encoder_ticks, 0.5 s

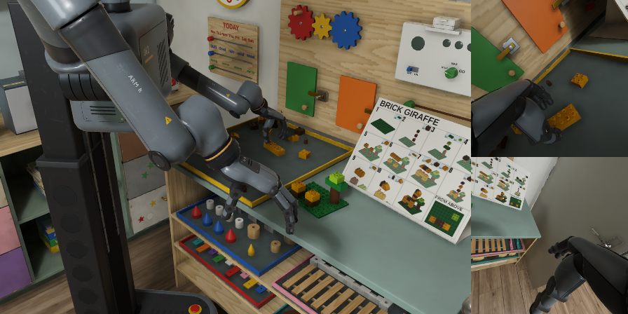R joints 1 147 -42 144 -17 -12 145, 395 -315 986, 0 0 -100, 100 0 0, 96, tips 17 -13 122, 29 106 123, 6 107 125, -18 107 121. L joints -28 59 -11 107 9 -47 77, 401 510 760, 0 0 -100, -78 -63 0, 50, tips 16 -13 124, 27 -80 125, 6 -80 124, -13 -40 66. Torso joints 680. Base. Camera 438 -987 1464, -11 88 -47, 99 12 -1
2062,3716,1570,3683,1856,1915,3700,96,17,-13,122,29,106,123,6,107,125,-18,107,121,1733,2725,1922,3266,2151,1511,2920,50,16,-13,124,27,-80,125,6,-80,124,-13,-40,66,680,0,0,2048

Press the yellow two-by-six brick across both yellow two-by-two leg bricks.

2061,3716,1570,3683,1856,1915,3700,96,17,-13,122,29,106,124,6,107,125,-18,107,121,1741,2712,1912,3248,2137,1520,2920,50,16,-13,123,26,-81,125,6,-80,124,-13,-40,66,680,0,0,2048
